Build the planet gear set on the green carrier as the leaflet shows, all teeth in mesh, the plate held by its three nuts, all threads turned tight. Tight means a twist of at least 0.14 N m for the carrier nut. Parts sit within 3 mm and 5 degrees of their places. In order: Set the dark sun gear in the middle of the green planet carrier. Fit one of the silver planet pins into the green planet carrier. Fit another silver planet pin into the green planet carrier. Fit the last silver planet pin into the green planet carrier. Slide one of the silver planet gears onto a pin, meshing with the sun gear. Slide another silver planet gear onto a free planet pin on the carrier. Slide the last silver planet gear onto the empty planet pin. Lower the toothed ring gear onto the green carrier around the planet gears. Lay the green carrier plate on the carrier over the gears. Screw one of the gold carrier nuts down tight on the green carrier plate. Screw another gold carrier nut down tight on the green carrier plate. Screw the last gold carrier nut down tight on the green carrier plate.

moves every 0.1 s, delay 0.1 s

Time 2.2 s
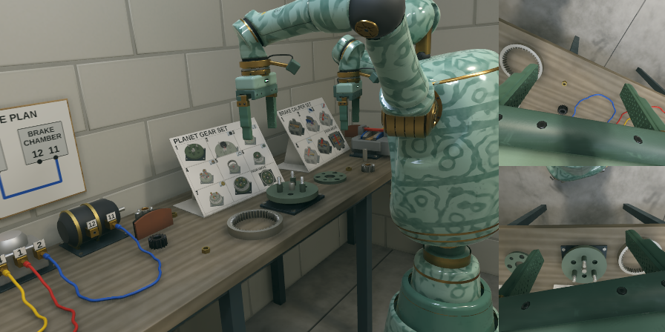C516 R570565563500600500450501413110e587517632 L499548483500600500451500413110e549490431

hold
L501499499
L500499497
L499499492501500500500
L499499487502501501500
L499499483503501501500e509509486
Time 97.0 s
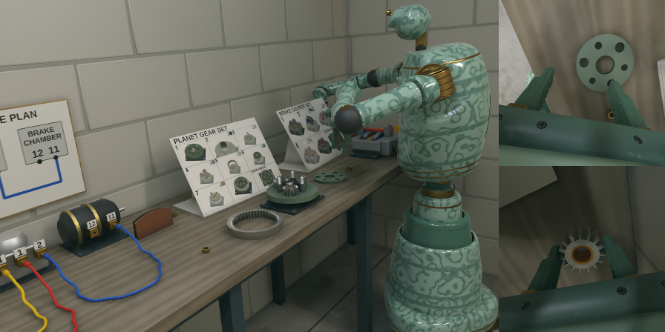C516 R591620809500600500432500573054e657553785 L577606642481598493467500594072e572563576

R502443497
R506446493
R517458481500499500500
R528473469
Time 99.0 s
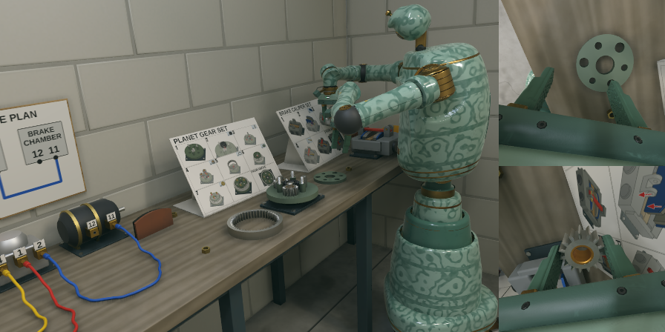C516 R587594727500600500427500568054e639546780 L577606642481598493467500594072e571563576

R472505450500499500500
R474510455
R482516467499499501500
R491518482499499501500
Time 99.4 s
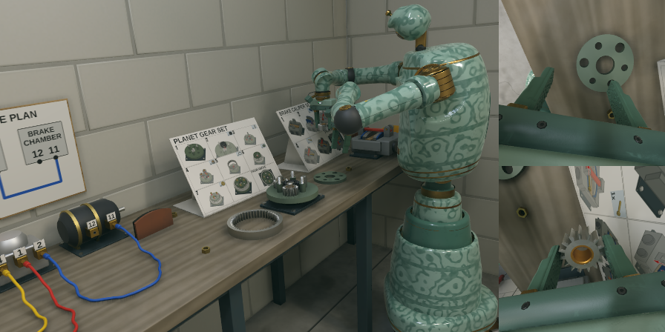C516 R575597707501600501426500567054e619548766 L577606642481598493467500594072e572563576

R497512493
R500504498
hold
hold
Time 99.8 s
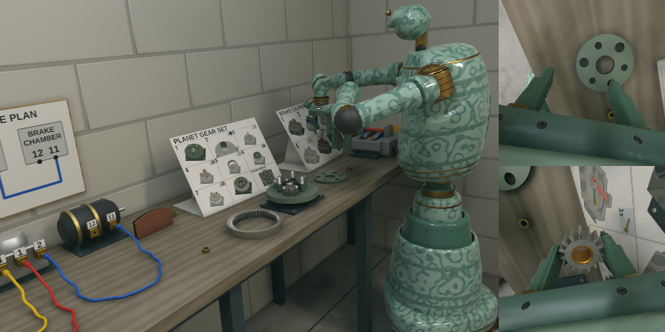C516 R574601704500600500426500567054e616551763 L577606642481598493467500594072e572563576

hold
B500502499
B500507497
B500514494
B500520492
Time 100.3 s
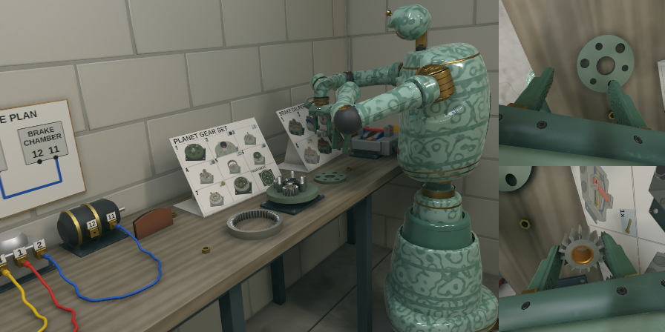C516 R574601703500600500426500567054e616551762 L576606641481598493468500595072e571563575

B500524489
B501529487
B501534485
B501540483
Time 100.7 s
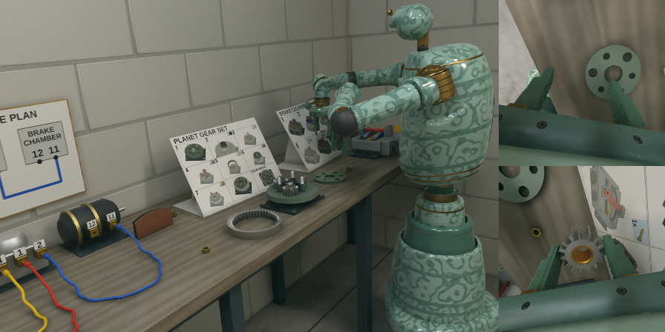C516 R573601696500600500428500570054e617551754 L574606633481598494471500596072e566563568

B501544481
B501548479
B501551477
B502555476
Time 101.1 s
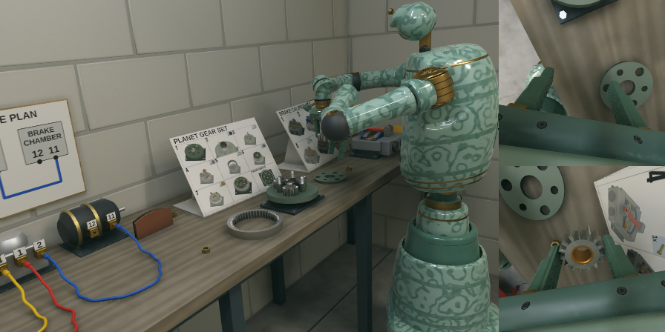C516 R571601683500600500433500574054e619551739 L568606620480598495477500597072e558563557

B502558475
B502561474
B502562473
B502564472
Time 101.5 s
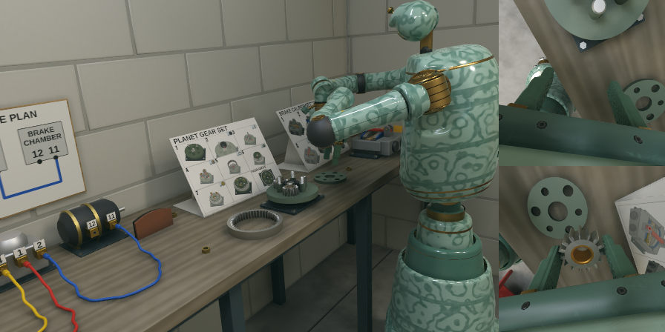C516 R568601666500600500439500579054e619551719 L560606604480598497484500599072e545563542

B502566471
B502566471
B502567470
B502566471
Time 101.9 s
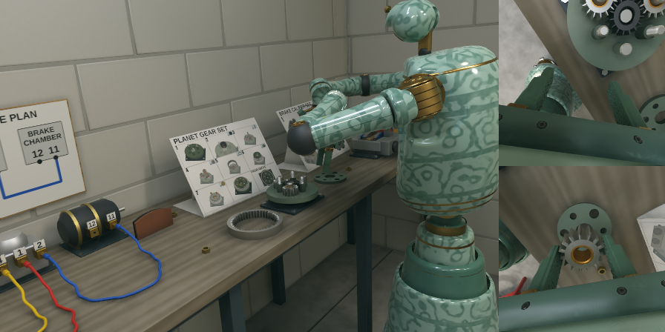C516 R562601648500600500446500584054e618551696 L549606587480598498493500600072e529563526

B502566471
B502564472
B502563472
B502560474
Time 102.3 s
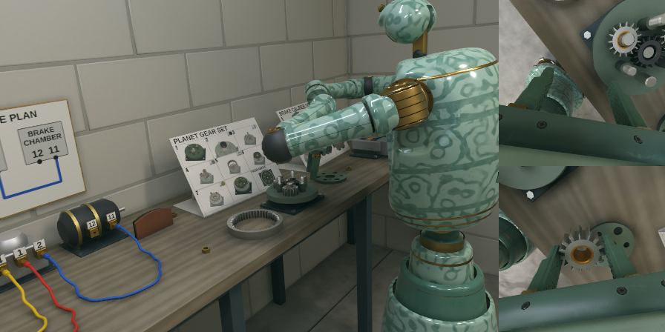C516 R556601630500600500453500588054e616551673 L537606571480598500502500600072e511563512

B502559475
B501555476
B501551477
B501547479
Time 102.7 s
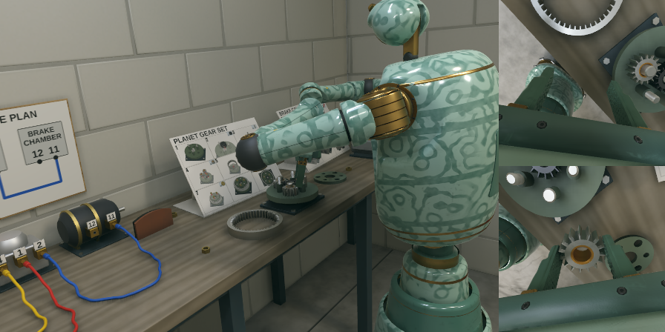C516 R548601616500600500460500592054e611551653 L525606557480598502509500600072e495563501

B501544481
B501539483
B501535485
B501530487
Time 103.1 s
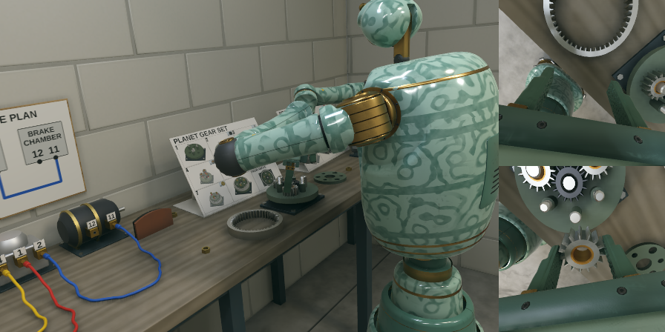C516 R542601605500600500465500594054e607551639 L516606548480598503515500599072e482563493

B500524489
B500519492
B500514494
B500508496
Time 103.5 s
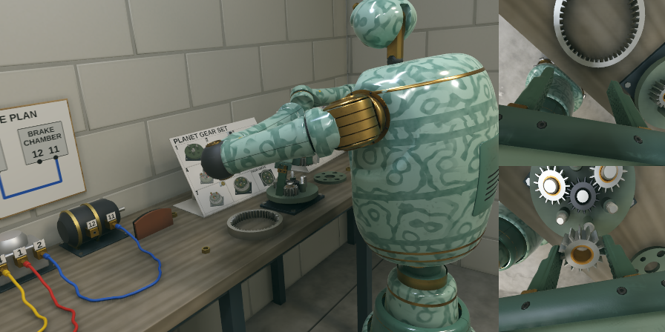C516 R539601600500600500468500595054e604551630 L511606543480598503518500598072e474563489

hold
hold
hold
hold
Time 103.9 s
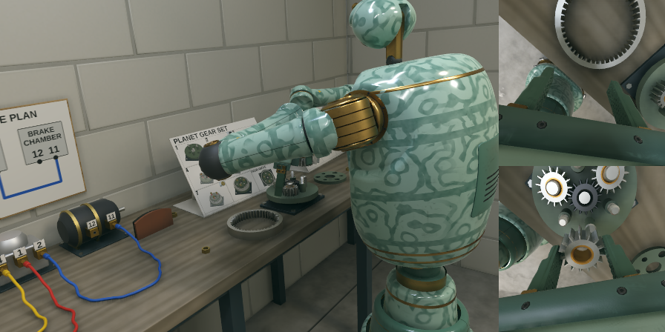C516 R539601599500600500469500595054e604551629 L510606543480598503518500598072e473563488

R498505506
R497512512
R498518510
R499520504
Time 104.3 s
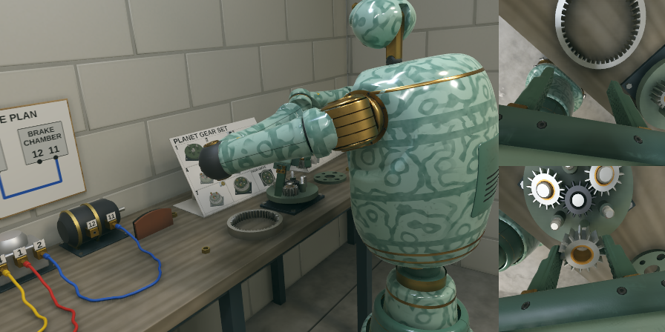C516 R538605602500600500469500595054e604553629 L510606543480598503518500598072e473563488

R500516499
R501511499
R501508500
R501507500
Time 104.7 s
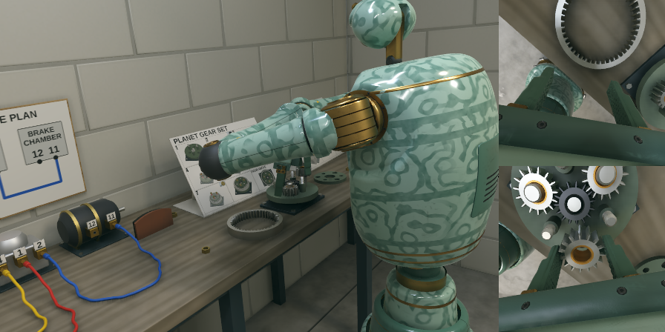C516 R537612603500600500469500595054e605557628 L510606543480598503518500598072e473563488

R500507499
R500507499
R501507499
R501508499
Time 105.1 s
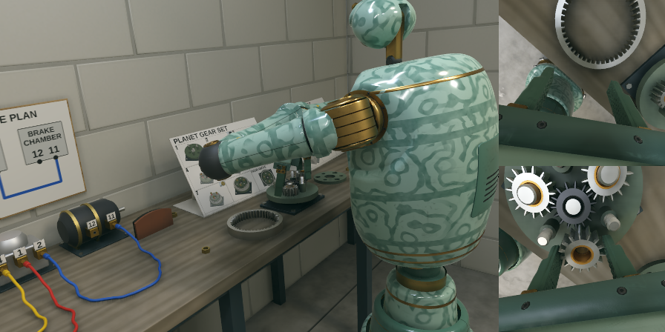C516 R537616603500600500469500595054e605559628 L510606543480598503518500598072e473563488

R501509499
R500511499500499500500
R500512500
R501511500
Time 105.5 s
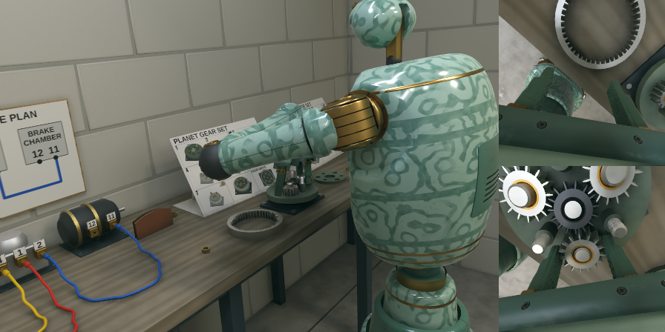C516 R537620603500600500468500595054e605561627 L510606543480598503518500598072e473563488

R501506500
hold
hold
hold
R500501499500500500518 L492502493499504499468
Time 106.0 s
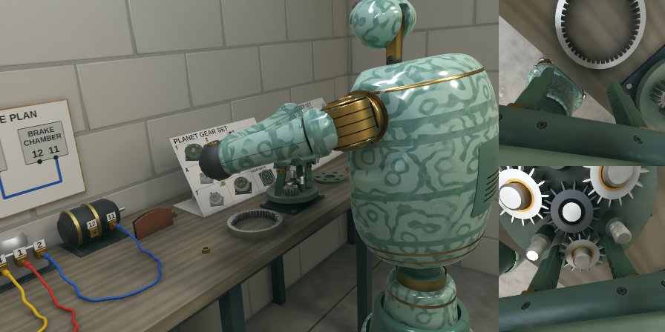C516 R537623603500600500468500595054e605563627 L510606543480598503518500598072e473563488

R500500499 L483505485498509498500
R500493499 L474508480497513497500
R500483499 L468510478497516496500
R500469499500501500500 L465511481497517495500e505523459
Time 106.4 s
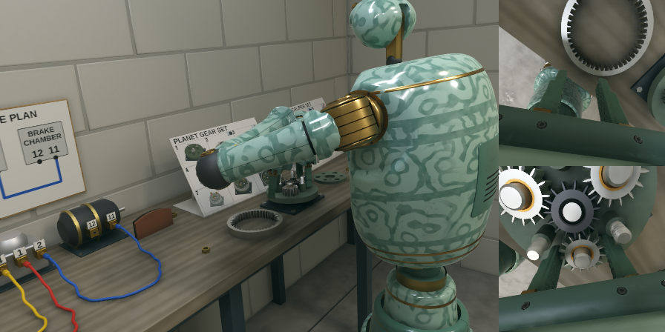C516 R537622603500600499468501595054e605562627 L503608538484599503530502595040e472567478

R498463495500503500500 L464510487497517496500
R490476480500509500500 L462510495498517496500
R482494466500515500500 L460511502498517496500
R478505459500518500500 L462514507498517496500
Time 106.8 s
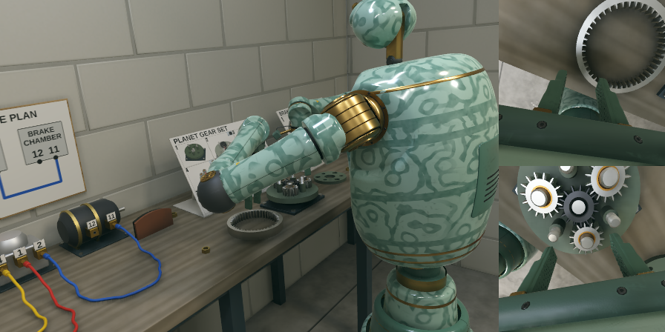C516 R536610599500600500474500596072e602556627 L488613533492600502553503585040e474576464

R476507460500519500500e465516479 L467516509499517496500
R473506465500519500500 L479516507500514497500
R469507469500519500500 L490514504500509498500
R464507474500519500500 L497508502500505500500e506510504
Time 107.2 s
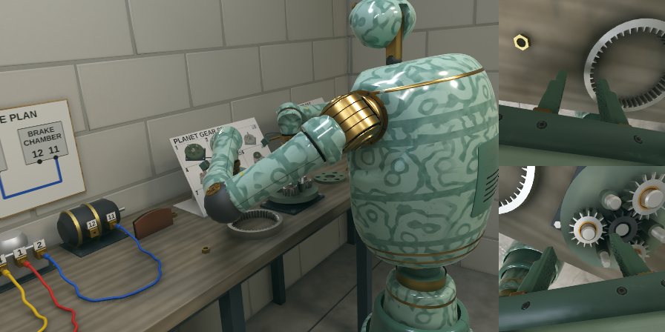C516 R524613583500600500502500600072e587562619 L474620535500600500571500570040e477582465

R461508479501519501500e466501471
R462510483501519501500e470498471
R465512487500518501500e474498472
R476514492500515501500e484502480 L501500500
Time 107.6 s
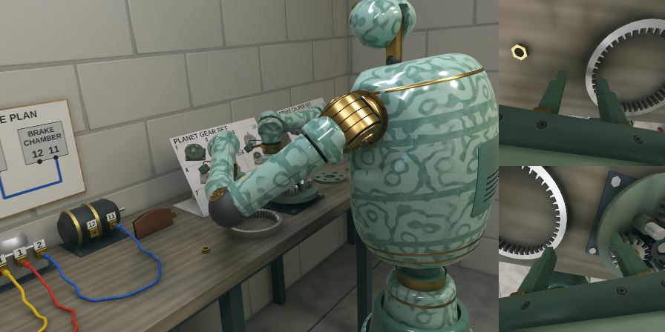C516 R508617574501600500530500595072e571563607 L473622536500600500574500567040e478585466

R487514497500511501500
R495509500
R499503500500501501500
R500500500
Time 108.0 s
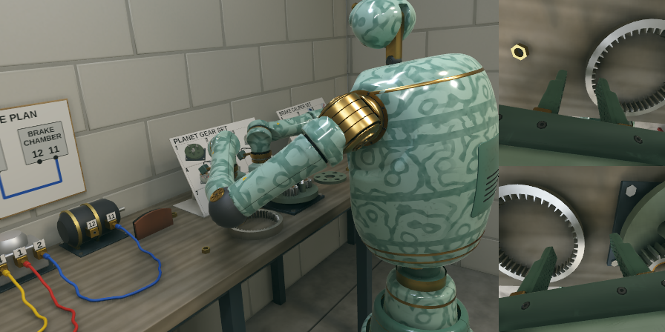C516 R501622571501600500546500589072e566565600 L473622536500600500574500567040e478585466

hold
hold
hold
R501499500
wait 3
R499511497501500500468 L504507504
